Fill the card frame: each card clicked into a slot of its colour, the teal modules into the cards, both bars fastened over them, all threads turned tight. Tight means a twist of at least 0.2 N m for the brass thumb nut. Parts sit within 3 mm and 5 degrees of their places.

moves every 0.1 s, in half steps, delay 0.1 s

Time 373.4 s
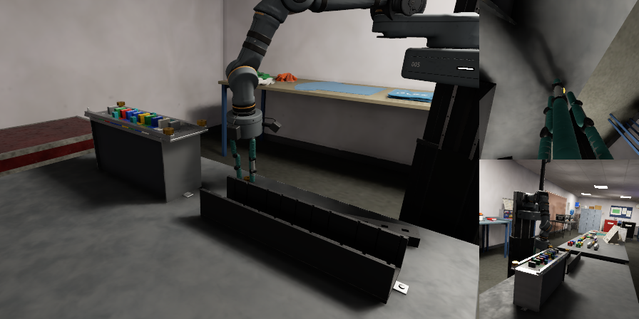C521 R508596464508599512451493587036e533472461

hold
hold
R500502500500500500464
hold
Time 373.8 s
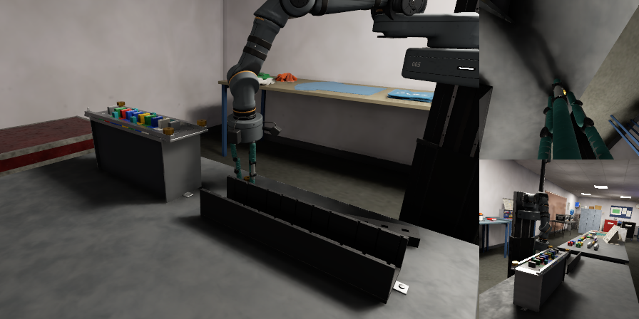C521 R508597464507599512451493587036e533474462

hold
hold
hold
hold
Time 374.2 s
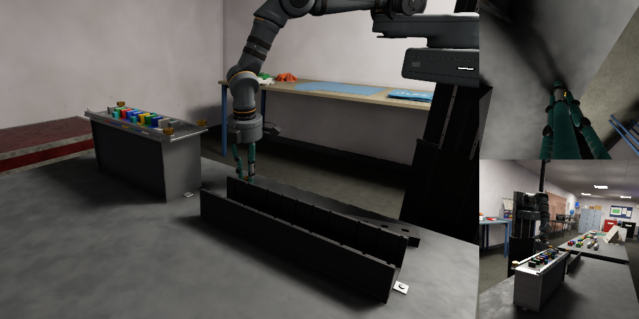C521 R508598464507599512451493587025e533475462

hold
hold
R500498500
R499478497
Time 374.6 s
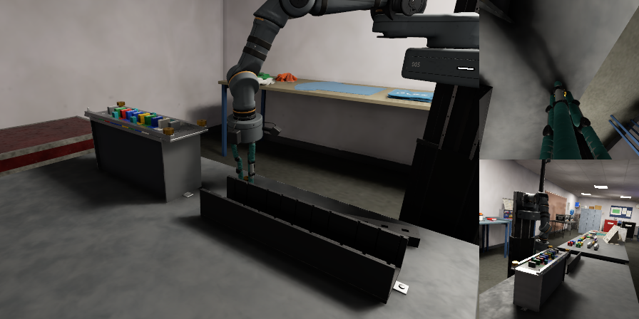C521 R508598464507599512451493587024e533474462

R497452496
R496428494e511442501
R495414491501496498500e518432500
R496406494501484498500
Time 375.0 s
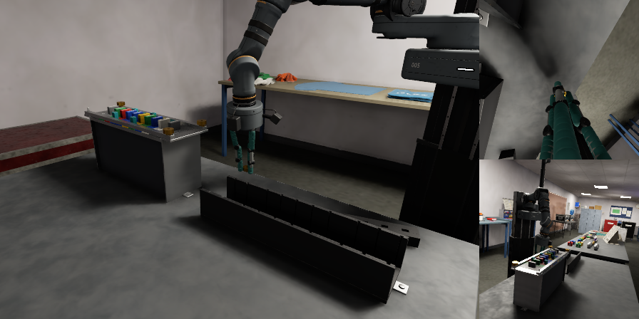C521 R507586463506599512451493587024e534466462

R496404498499472497500
R500402500499466497500
R500400500501464498500
R499400502501464498500
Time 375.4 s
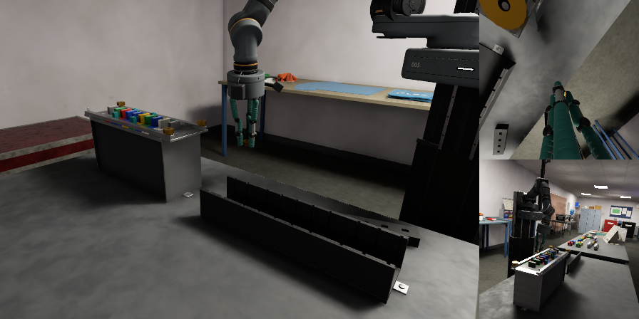C521 R506564463503599513433493574024e540449462

R499400502501466498500
R498400499501466498500
R498402499501466498500
R500418500502472496500
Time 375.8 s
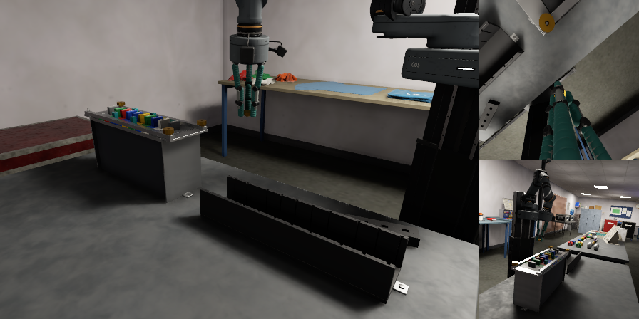C521 R506540463499599513415493551024e551430464

R499438502501478498500
R497468501501488498500
R498490499
R498500499
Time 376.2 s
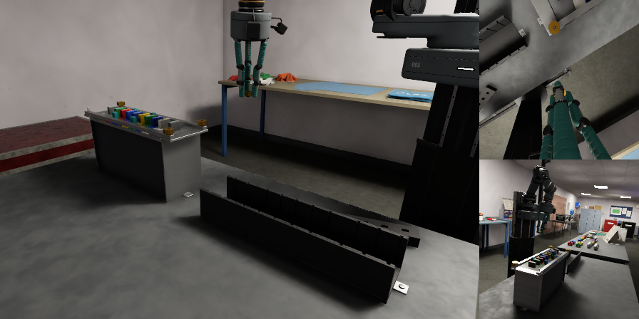C521 R506531463499599514410493542024e555426465

hold
hold
B503496500
B507489500
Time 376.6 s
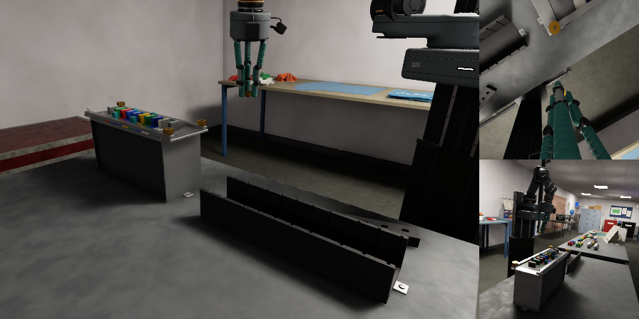C521 R506531463499599514410493543024e554426464

B511480500
B516473500
B521466500
B524460500
